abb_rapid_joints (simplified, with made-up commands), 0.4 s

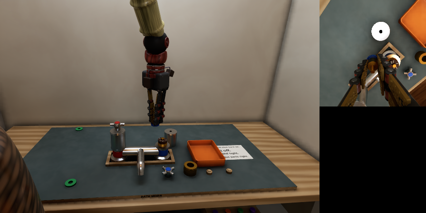R joints 16 44 30 69 0 37 -163, 678 -180 149, 0 0 -100, -53 -85 0, 21. Torso joints 417. Base. Camera -3 -287 448, 93 12 -34, 14 -99 3
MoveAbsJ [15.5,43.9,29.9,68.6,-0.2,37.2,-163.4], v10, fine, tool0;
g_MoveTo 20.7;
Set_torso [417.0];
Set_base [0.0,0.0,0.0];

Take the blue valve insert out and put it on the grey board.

MoveAbsJ [12.5,56.2,27.6,58.6,0.5,36.7,-164.1], v300, fine, tool0;
g_MoveTo 0.4;
Set_base [0.2,0.0,0.0];
